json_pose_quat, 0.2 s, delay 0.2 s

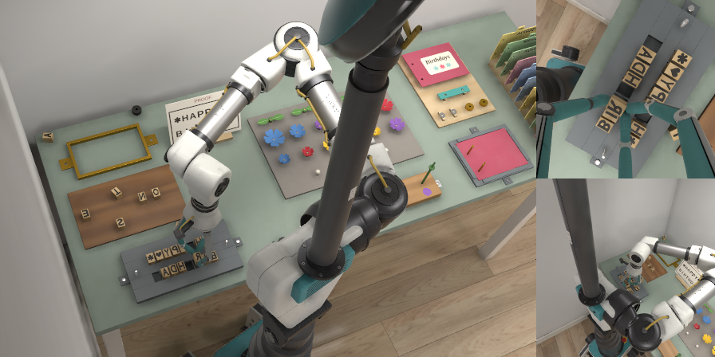R 274 83 53, -7 13 -99, 97 -24 -10, 16, tips 0 -31 201, 6 3 200, -6 3 200. Base. Camera -262 499 1572, 34 -39 -86, -61 -79 11
{"arm": {"position": [0.274, 0.083, 0.053], "rotation": [0.072, -0.788, -0.612, -0.013], "gripper": 0.016, "thumb": [0.000, -0.031, 0.201], "index": [0.006, 0.003, 0.200], "middle": [-0.006, 0.003, 0.200]}, "base": [0.000, 0.000, 0.000]}

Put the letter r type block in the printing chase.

{"arm": {"position": [0.275, 0.082, 0.035], "rotation": [0.077, -0.785, -0.615, -0.012], "gripper": 0.001, "thumb": [0.000, -0.026, 0.201], "index": [0.003, 0.000, 0.198], "middle": [-0.003, -0.001, 0.198]}}
